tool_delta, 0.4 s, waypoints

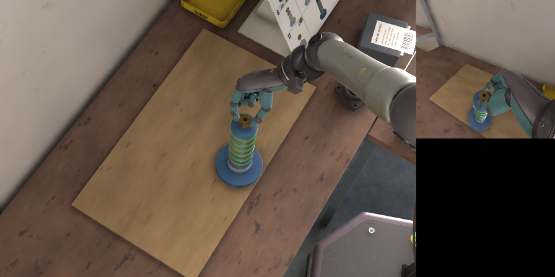R 92 1223 610, -20 87 -46, -92 0 39, 12, tips 16 28 124, 15 64 125, 7 45 63, -10 43 56, -22 41 51. Camera 1500, 1 91 42, 100 -1 0

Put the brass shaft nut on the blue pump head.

R497500506499500501488t501504499i500496499m500499502r500499502l501499502
